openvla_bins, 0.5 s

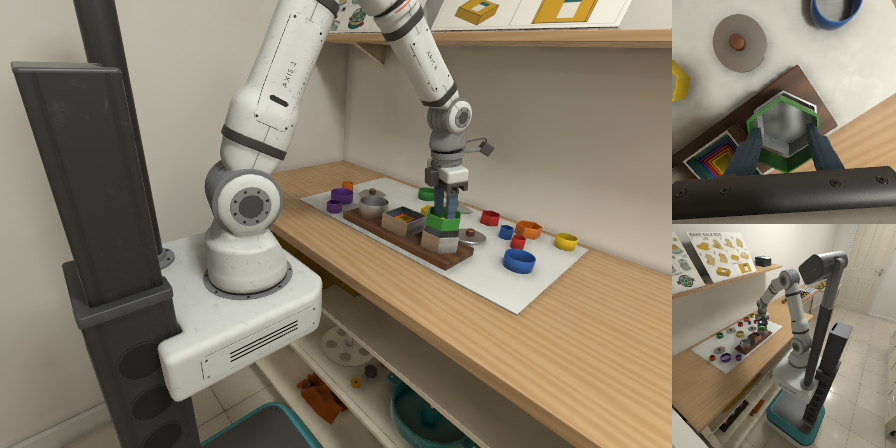R 255 -26 827, 9 89 45, 18 43 -88, 49. Base. Camera 433, 4 -90 -43

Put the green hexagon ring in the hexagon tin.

128 133 128 128 128 128 123 128 128 128
